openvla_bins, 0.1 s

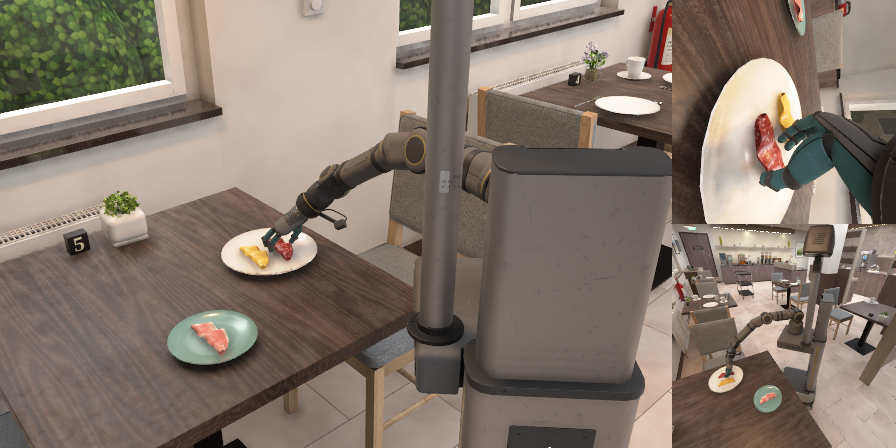R -133 47 1615, -26 56 79, -84 27 -47, 44, tips 13 10 105, 18 67 106, 3 65 105. Camera 806, -2 -89 -46

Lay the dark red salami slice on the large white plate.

128 117 121 128 128 128 145 128 129 128 128 128 128 128 127 128
